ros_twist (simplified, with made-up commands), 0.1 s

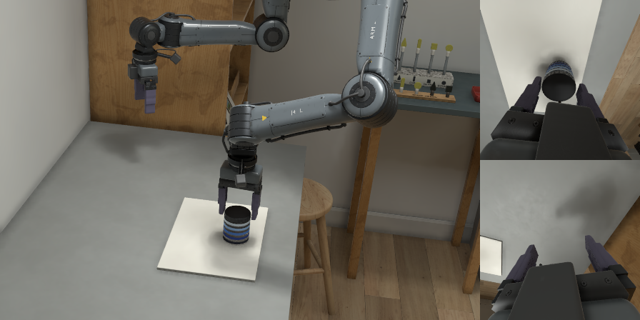R 400 -294 186, 0 0 -100, 0 -100 0, 94. L 302 190 89, 0 0 -100, -81 58 0, 70. Base. Camera 942 1571 1009, -37 -81 -46, -92 38 7

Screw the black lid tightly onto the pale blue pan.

right_twist: {linear: {x: 0.000, y: 0.000, z: 0.000}, angular: {x: 0.00, y: 0.00, z: 0.00}}
right_gripper: {position: 0.094}
left_twist: {linear: {x: 0.000, y: 0.000, z: 0.000}, angular: {x: 0.00, y: 0.00, z: 0.00}}
left_gripper: {position: 0.082}
cmd_vel: {linear: {x: 0.000, y: 0.000}, angular: {z: 0.00}}
